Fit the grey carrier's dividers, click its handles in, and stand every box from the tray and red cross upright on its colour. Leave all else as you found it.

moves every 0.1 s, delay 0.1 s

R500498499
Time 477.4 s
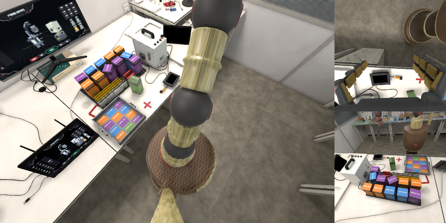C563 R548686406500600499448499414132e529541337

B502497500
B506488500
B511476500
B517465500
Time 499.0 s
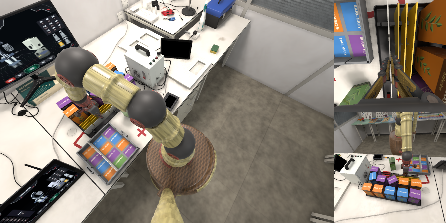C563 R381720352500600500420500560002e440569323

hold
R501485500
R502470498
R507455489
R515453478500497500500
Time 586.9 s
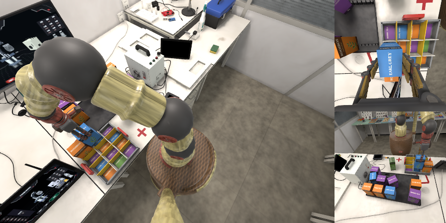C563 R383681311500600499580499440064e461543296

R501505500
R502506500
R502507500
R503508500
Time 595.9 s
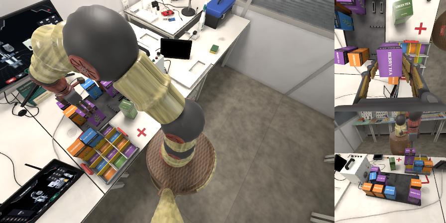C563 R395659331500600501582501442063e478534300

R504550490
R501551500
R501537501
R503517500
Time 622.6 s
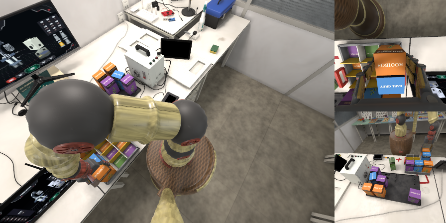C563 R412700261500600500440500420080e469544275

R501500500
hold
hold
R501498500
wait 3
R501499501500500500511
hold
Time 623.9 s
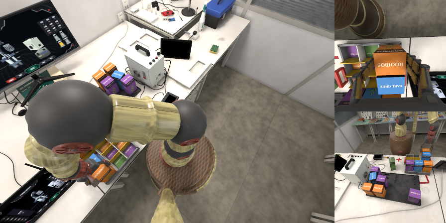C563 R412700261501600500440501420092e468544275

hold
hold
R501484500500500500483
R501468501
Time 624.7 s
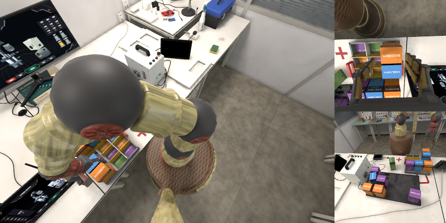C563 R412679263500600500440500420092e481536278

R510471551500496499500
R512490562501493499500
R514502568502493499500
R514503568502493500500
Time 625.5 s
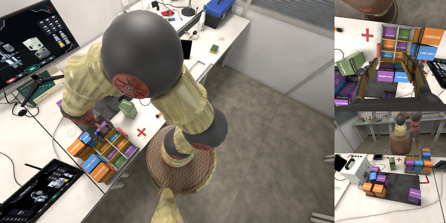C563 R421671310500600499453499412075e495531290

R515504569502494500500
R515504569502494500500
R515504568502494499500
R515504568502494499500
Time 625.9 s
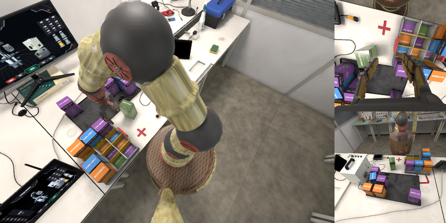C563 R426674341500600498462498407075e491533301

R515507567502494500500
R514512562502494500500
R510521543
R506526522
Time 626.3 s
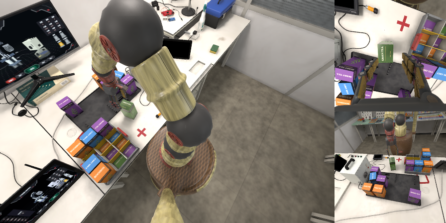C563 R430677362500600498469498405075e487535310

R503520506
hold
hold
hold
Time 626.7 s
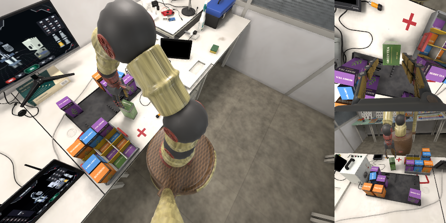C563 R431684365500600500469500405075e484539316

hold
hold
R500499500
hold
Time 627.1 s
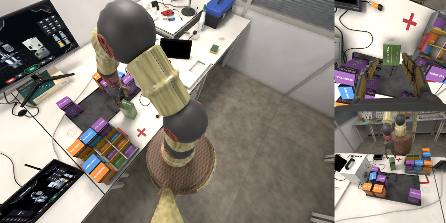C563 R431684365500600500469500405075e484539315

hold
R501499500
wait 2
R501509497500503500500
R501521495500506500500
R501529496500506500500
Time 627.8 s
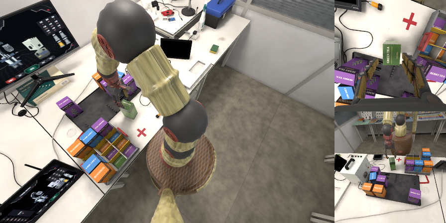C563 R431685365500600500468500405075e483540316

R501529499
R502526499
R502522499
R501512499
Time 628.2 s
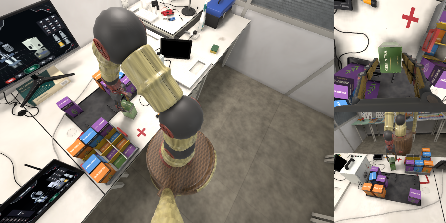C563 R431698364500600500463500407075e478545321

R501503500
hold
hold
hold
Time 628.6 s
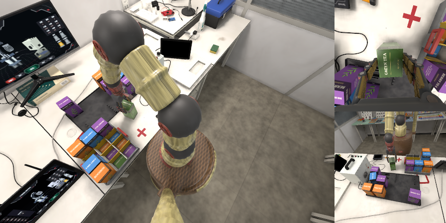C563 R431701364500600500463500407075e476547322

hold
R500499500500500500486
hold
R501498499
hold
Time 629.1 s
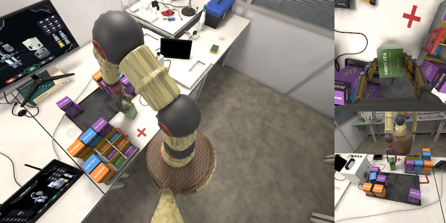C563 R431701364500600500463500407069e476547322

hold
R501499500
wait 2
R501485500
R501469498
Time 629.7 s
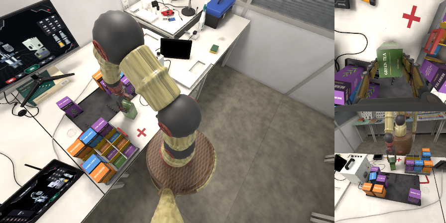C563 R431701364500600500463500407064e477546322

R499451489
R499446476
R497452460
R496464445
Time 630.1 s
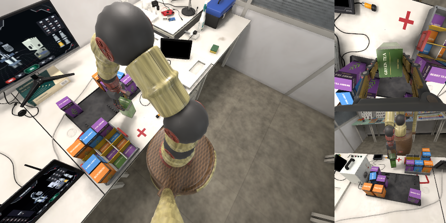C563 R431685360500600501463500407064e484538312

R495472437499499500500
R495475435499495500500
R496477436498482500500
R497478438498469500500
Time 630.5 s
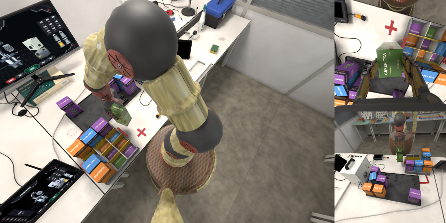C563 R429673337500600502465502406064e495531297

R496477439498461500500
R497477439498459500500
R496477438498459499500
R496478438498459499500
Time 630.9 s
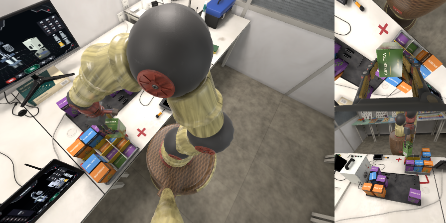C563 R427664312500600501513501401064e505528288

R496479439498459500500
R497482442498460500500
R498497452498467500500
R499517464498476500500
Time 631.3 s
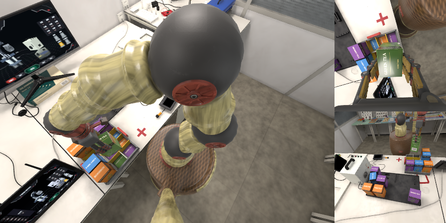C563 R425656288500600501565501424064e511527286

R499541481498487500500
R500553493
R502550499
R502535500
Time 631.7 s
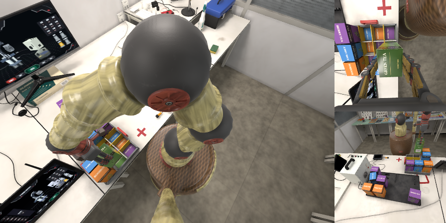C563 R424670279501600500580499440064e500529285

R503517500
R503505500
R502499501
hold
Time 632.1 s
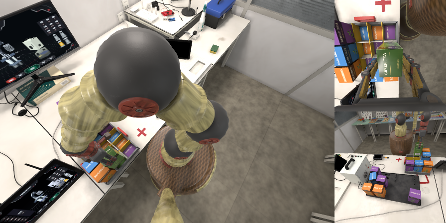C563 R425680278500600499580499440064e494532284

hold
hold
R501505499
R501510498
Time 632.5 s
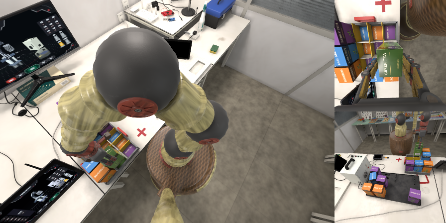C563 R425680279500600499580499440064e493532284

R502510498
R501506499
R502505500
R502507501
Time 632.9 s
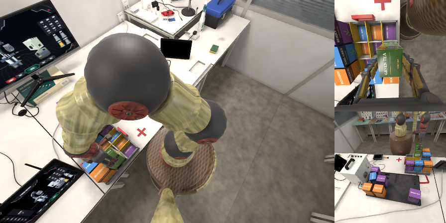C563 R425684278500600500580499440064e490533284

R501508501
R499509502
R499510501
R501512501
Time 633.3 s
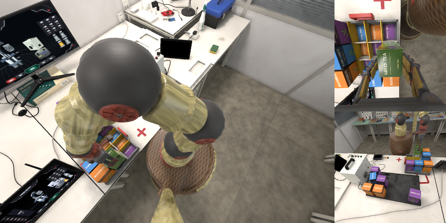C563 R424688278500600499580499440064e485535284

R502517500
R503521500
R503520500
R502514500
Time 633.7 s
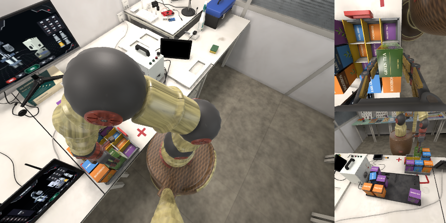C563 R425695278501600499580499440064e480538283

R501507500
R501502500
R501501500
hold
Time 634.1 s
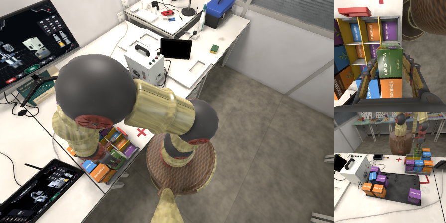C563 R425699278500600499580499440064e477540283

hold
R501498500
hold
hold
hold
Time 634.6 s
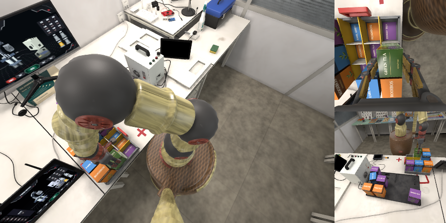C563 R425699278500600499580499440064e477540283

R501499501500500500510
hold
hold
hold
hold
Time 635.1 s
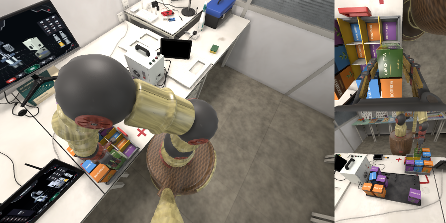C563 R425700278501600499580499440068e477540283

R502498500
hold
hold
hold
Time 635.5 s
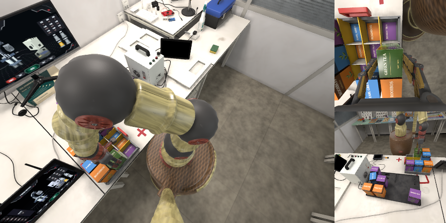C563 R425700278500600499580499440074e477540283

hold
hold
hold
R502498500
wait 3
R501483500
R501466502
